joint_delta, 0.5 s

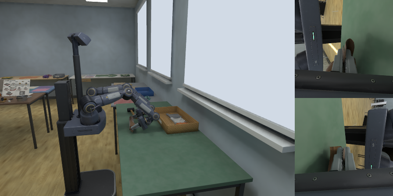R joints -22 89 -57 60 -148 -114 74, 408 -167 54, -90 4 -44, -44 2 90, 4. L joints -9 85 -3 48 -2 113 -73, 420 73 53, -90 5 -43, 43 -2 -90, 4. Torso joints 596. Base. Camera 260 -1587 688, 19 95 -25, 98 -19 0

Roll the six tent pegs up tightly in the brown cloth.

R491498502526490492491496 L491487483535522500495496 T499 B500500500
